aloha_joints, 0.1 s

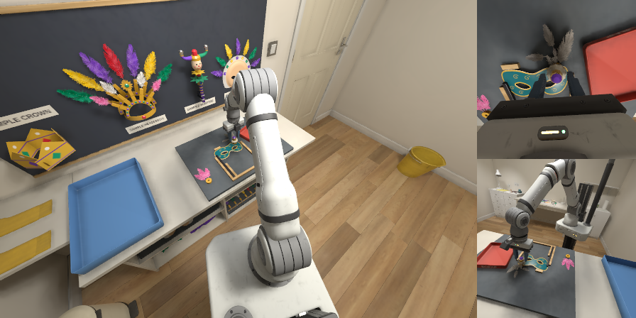R joints 1 45 85 0 50 158, 679 -8 73, 0 0 -100, 37 -93 1, 42. Torso joints 481. Camera -1 132 708, 62 -15 -77, -24 -97 0
[0.012, 0.790, 1.483, -0.005, 0.864, 2.750, 0.38, 0.481]

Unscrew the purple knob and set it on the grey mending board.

[0.012, 0.795, 1.483, -0.005, 0.859, 2.750, 0.38, 0.481]
